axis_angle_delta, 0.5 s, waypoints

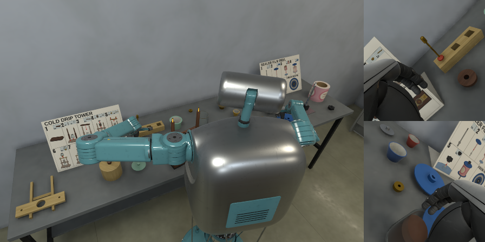R 564 -548 96, 0 0 -100, 97 -26 -1, 78, tips 15 0 125, 21 93 125, 4 93 126. L 438 410 179, 0 0 -100, -97 -23 0, 74, tips 15 -2 124, 22 -91 126, 4 -91 125. Base. Camera -502 320 1104, 74 -14 -65, -17 -99 2

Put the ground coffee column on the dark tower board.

right position: 0.0 0.0 -0.5; rotation: -0.76 -0.30 -0.58 0.1; gripper: 6.9; thumb: 0.0 0.4 0.0; index: 0.0 -0.5 0.0; middle: 0.0 -0.5 0.0
left gripper: 7.4; thumb: 0.0 0.0 0.0; index: 0.0 0.0 0.0; middle: 0.0 0.0 0.0
